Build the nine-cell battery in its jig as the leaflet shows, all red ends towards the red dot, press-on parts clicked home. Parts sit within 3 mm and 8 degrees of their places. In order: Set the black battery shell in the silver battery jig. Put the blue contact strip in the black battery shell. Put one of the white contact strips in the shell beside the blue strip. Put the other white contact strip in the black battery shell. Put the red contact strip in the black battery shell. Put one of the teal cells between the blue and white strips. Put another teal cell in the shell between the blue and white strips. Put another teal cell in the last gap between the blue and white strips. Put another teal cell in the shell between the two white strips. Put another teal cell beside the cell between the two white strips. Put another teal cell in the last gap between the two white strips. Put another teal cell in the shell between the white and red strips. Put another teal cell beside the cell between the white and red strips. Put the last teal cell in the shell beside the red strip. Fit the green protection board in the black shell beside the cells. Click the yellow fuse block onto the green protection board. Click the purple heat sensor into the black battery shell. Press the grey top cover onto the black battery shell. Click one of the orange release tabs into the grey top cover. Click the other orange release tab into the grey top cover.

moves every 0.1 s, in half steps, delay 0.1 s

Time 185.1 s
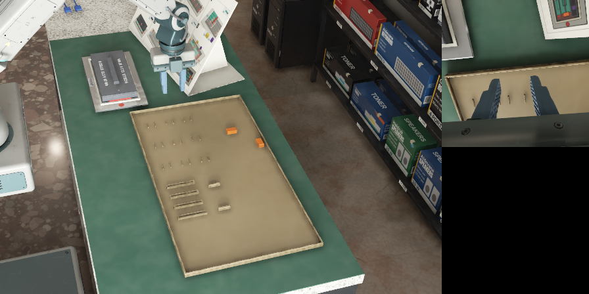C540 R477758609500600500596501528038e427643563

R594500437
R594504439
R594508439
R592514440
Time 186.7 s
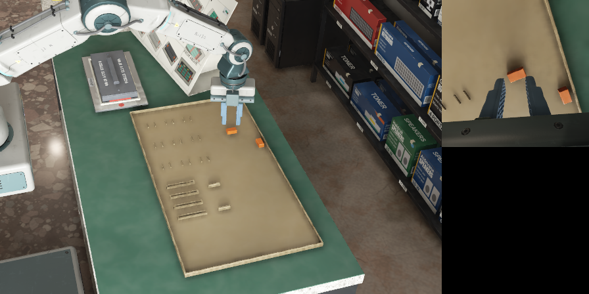C540 R514764585500600500599500485026e443663554

R500504502500564500500
R500502500500564500500
R502502500500562500500
R502502500502562500500
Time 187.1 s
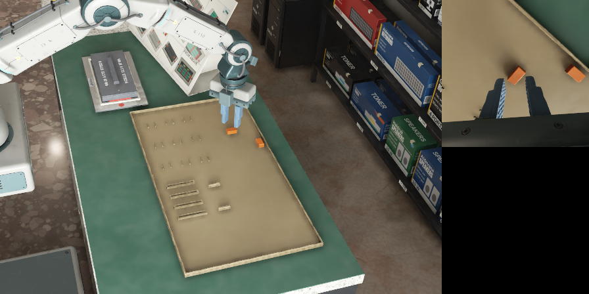C540 R514765585500600500581499442026e443662559

R500504502502564502500
R500504502500564502500
R500508502500562500500
R500512502500558500500
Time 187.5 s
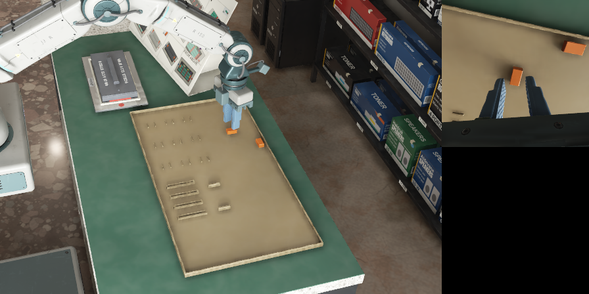C540 R514766585500600500546500411026e442662563

R500524500500538500500
R500532500500518500500
R500524500
hold
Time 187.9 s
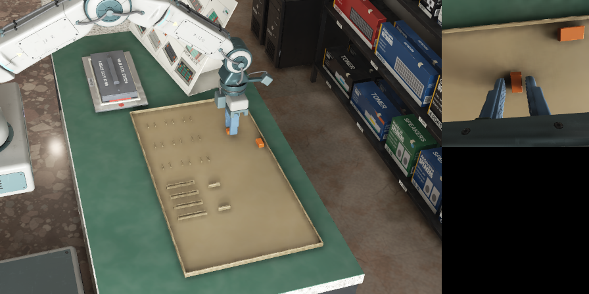C540 R514771585500600500529500404026e443664565

hold
hold
R500500500500500500474
hold
hold
